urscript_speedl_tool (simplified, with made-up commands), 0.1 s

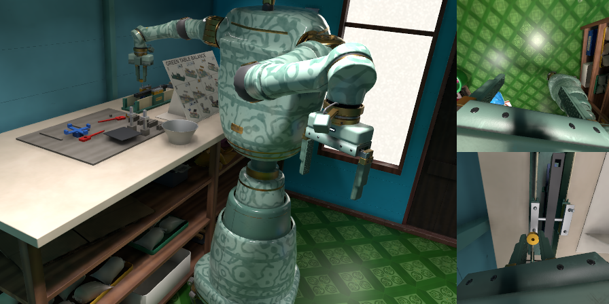R -395 476 1958, 1 100 2, 98 -1 -22, 23. L 216 334 681, 0 100 0, -64 0 77, 110. Base. Camera 603, 3 39 92, 100 -7 0

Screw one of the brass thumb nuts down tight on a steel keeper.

right: speedl(in_tool([0.005, 0.016, 0.003, 0.01, -0.04, 0.04]), a=5)
right: rq_move(255)
left: speedl(in_tool([0.000, 0.000, 0.000, 0.00, 0.00, 0.00]), a=5)
left: rq_move(0)
set_base([0.000, 0.000, 0.00])
